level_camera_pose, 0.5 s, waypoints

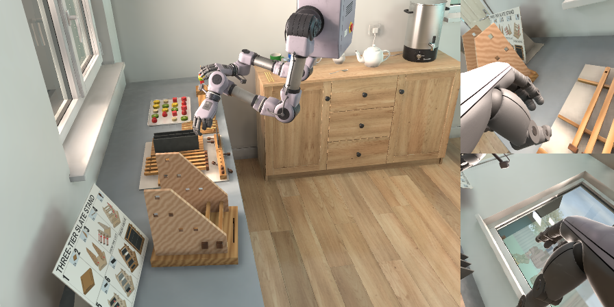R -159 798 2122, -82 51 -24, -30 -75 -59, 96, tips 15 -12 123, 26 105 124, 5 106 125, -16 106 122, -40 102 103. L -174 852 1695, -12 99 7, 48 0 88, 33, tips 15 -23 124, 23 -71 125, 5 -70 125, -11 -40 66, -27 -38 59. Base. Camera 1083, -3 50 87, 100 6 0
R460699780418551476470425441096t500500500i500500500m500500500r500500500l500500500 L456713674488599507548500588033t500500500i500500500m500500500r500500500l500500500 B500500500

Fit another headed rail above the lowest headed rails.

R460700780418551476470425441096 L456713673488599506548500588033i500499500m500499500r500500499 B530476511
